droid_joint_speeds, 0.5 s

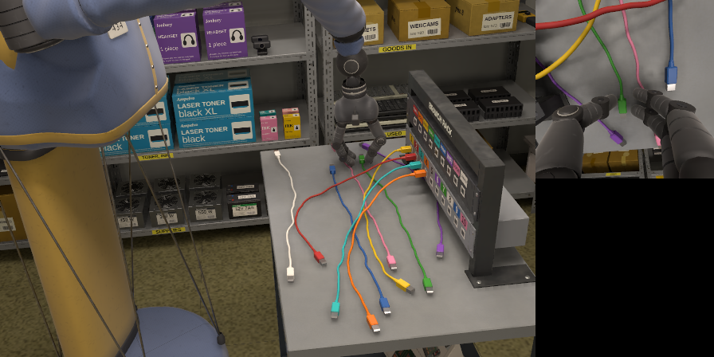R joints 103 3 -122 100 -56 3 2, 689 140 25, 7 4 -100, -100 -6 -7, 23, tips 0 -23 177, 15 22 178, -15 22 178. Torso joints 778. Base. Camera 882 -1336 802, -25 83 -49, 96 25 -7

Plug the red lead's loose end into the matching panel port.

[0.01, 0.00, 0.01, 0.01, -0.01, 0.00, 0.01, 0.85, 0.000, 0.000, 0.000, 0.000, -0.002, -0.001, 0.000, 0.000, 0.000, 0.000, 0.000, 0.000, 0.000]
